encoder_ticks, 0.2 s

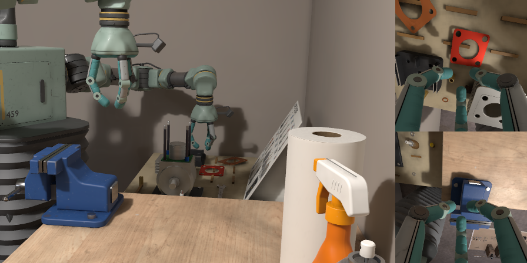R joints 123 18 -99 86 -98 116 -68, 481 -56 349, 0 0 -100, 11 -99 0, 22, tips 0 -19 146, 16 10 147, -16 10 146. L joints 121 103 -118 107 -142 121 -59, 269 608 101, -5 9 -99, 93 -37 -8, 33, tips 0 24 147, 21 -12 147, -21 -12 147. Torso joints 295. Base. Camera 1175 -776 494, -55 81 -21, 83 56 3
3448,2253,923,3021,937,3363,1271,22,0,-19,146,16,10,147,-16,10,146,3427,3223,710,3264,429,3421,1381,33,0,24,147,21,-12,147,-21,-12,147,295,0,0,2048

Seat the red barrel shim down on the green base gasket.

3447,2254,923,3022,937,3363,1271,22,0,-19,146,16,10,147,-17,10,146,3382,3223,651,3211,486,3264,1475,33,0,25,147,21,-12,147,-21,-12,147,296,0,0,2048
